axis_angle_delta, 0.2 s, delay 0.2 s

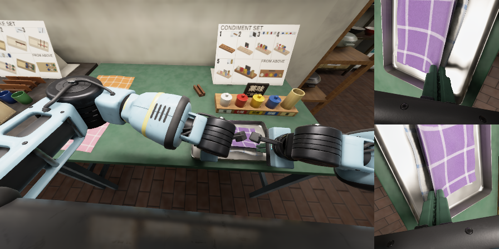R 436 -250 41, 44 -1 -90, 90 -2 44, 2. L 439 -48 39, 42 -1 -91, -91 2 -42, 2. Base. Head 4 52. Camera 204 5 457, 61 4 -79, 7 -100 0

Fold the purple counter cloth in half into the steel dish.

right position: -1.3 0.0 -1.3; rotation: 0.13 -0.99 0.00 2.2; gripper: 0.3
left position: -1.3 0.0 -1.4; rotation: -0.12 -0.99 -0.03 2.5; gripper: 0.3
